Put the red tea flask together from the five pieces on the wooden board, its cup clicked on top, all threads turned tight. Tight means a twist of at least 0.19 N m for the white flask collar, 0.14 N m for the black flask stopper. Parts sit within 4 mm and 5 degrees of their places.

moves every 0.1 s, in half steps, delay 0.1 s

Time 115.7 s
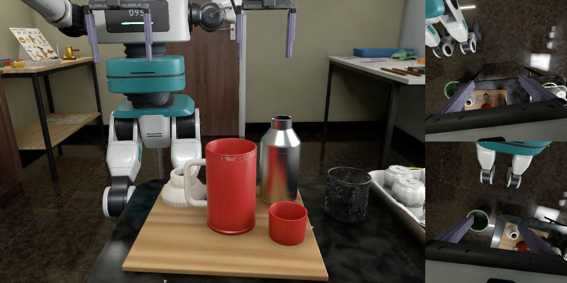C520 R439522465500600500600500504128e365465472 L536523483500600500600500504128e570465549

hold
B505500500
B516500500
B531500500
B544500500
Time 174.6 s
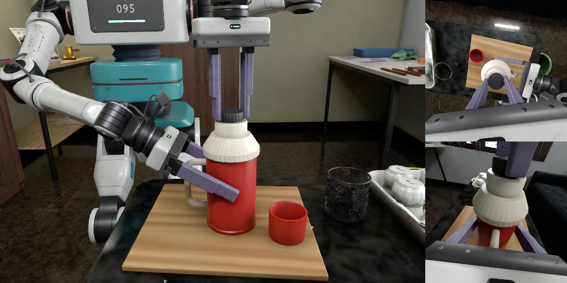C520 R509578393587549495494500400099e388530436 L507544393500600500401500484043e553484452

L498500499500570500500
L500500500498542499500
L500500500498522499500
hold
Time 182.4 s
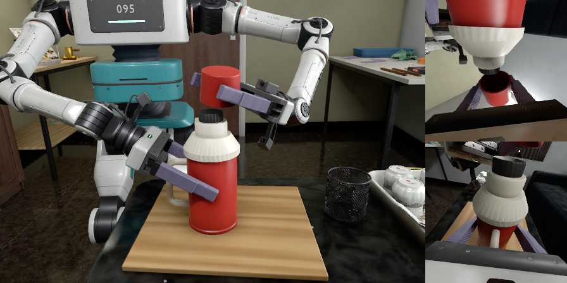C520 R500578394587549495494500400099e378530435 L494527388427464442558511420070e571509484

L482518510
L493506503497500498500
L500500500
hold
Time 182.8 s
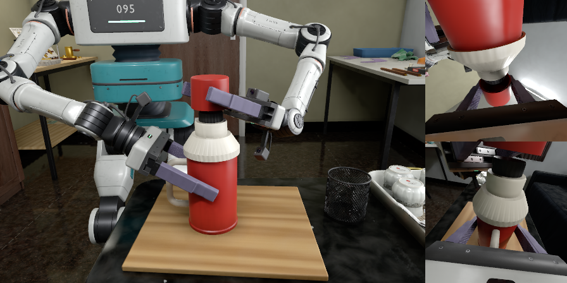C520 R500578394587549495494500400099e378530435 L491529389425461446559499419070e569513481

hold
hold
L500520500
L500540500
L498548499
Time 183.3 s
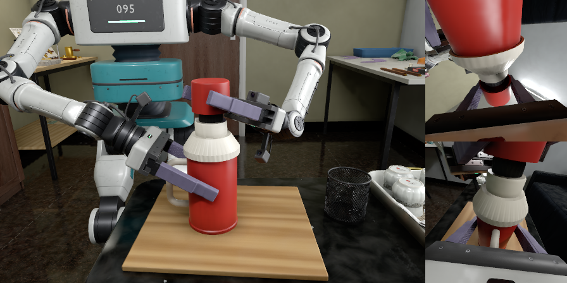C520 R500578394587549495494500400099e378530435 L491533389425461446559500419070e569513480

L498544499
L500536500
L500528500
L500524500
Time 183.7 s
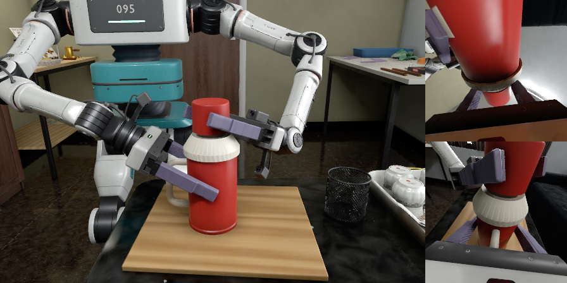C520 R500578394587549495494500400099e378530435 L491542389425461446559500419070e566519478

L500522500
L501534498
L501542498
L501544498
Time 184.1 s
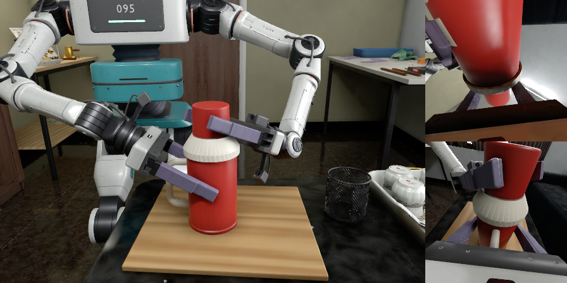C520 R500578394587549495494500400099e378530435 L491542389426459447559499419070e564520477

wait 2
L499532497
L499520497
L499508497
L500500500
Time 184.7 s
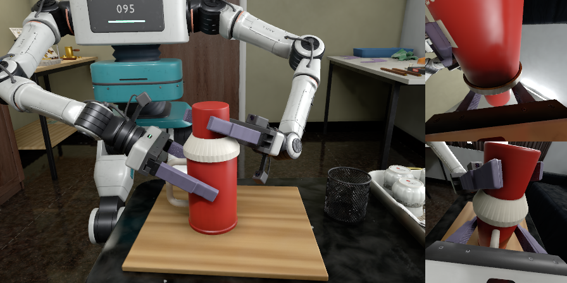C520 R500578393587549495494500400099e378530435 L491542389426459447559499419070e564521477

L500496500
hold
hold
L501498498
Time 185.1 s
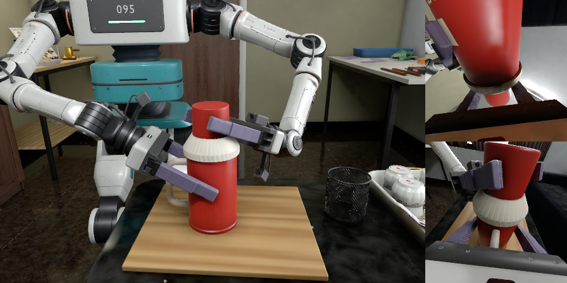C520 R500578394587549495494501400099e378530435 L491542389425461446559499419070e565520478

R498502499500500500529 L501502498500500500532
hold
hold
hold
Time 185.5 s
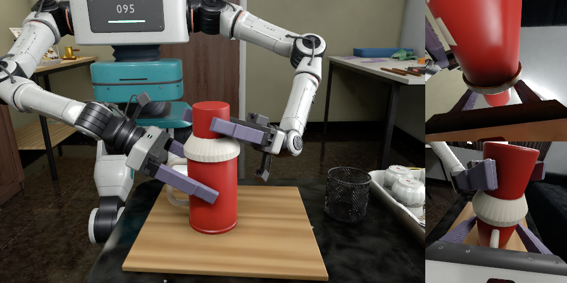C520 R500578394587549495494501400125e378530435 L491542389425461446559500419096e565520477

R497500501 L502500504
R473496502 L522496517e511484512
R446490503 L543492533e520476525
R430482505 L555482540e526470538
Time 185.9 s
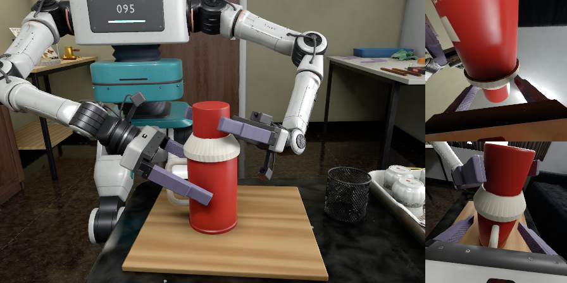C520 R495577394587549495494501400128e375530435 L495542392425461446559500419102e566518479

R426476507 L559476545e527466546
R427468506 L559468545e526462548
R430464505 L557464541
R440468504500500500500 L547468535
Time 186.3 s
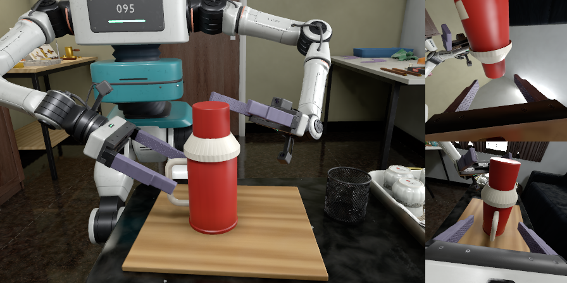C520 R479571395587549494494500400128e359527437 L507536401425462446559500419102e572511489

R455474504 L538474527
R477486502 L522484514
R494496501
hold
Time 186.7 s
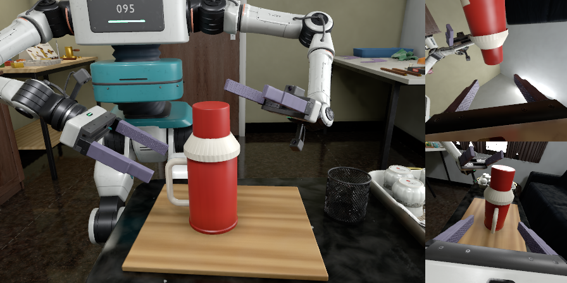C520 R471566395587549494493500400128e349524439 L514531406425462446559500419102e575505496

R500500500
hold
hold
R501502498
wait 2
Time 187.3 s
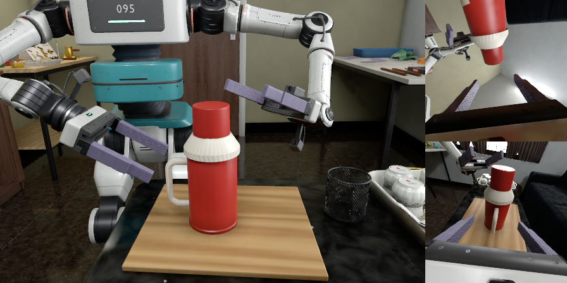C520 R471567395587549494494500400128e349524439 L514531406425461446559500419102e575505496

hold
hold
hold
hold
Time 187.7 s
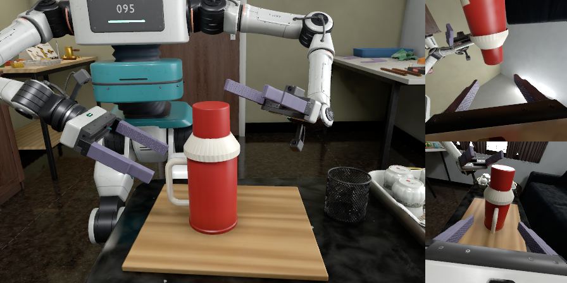C520 R471567395587549494494500400128e349524439 L514531406425461446559500419102e575505496

hold
hold
hold
hold
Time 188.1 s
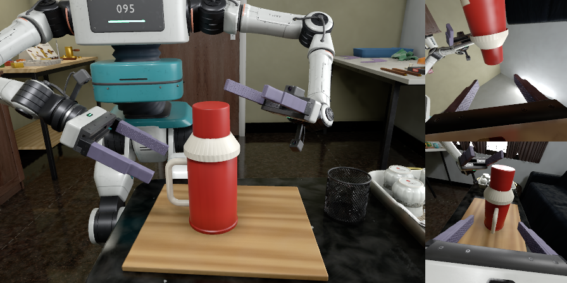C520 R471567395587549494494500400128e349524439 L514531406425461446559500419102e575505495

done
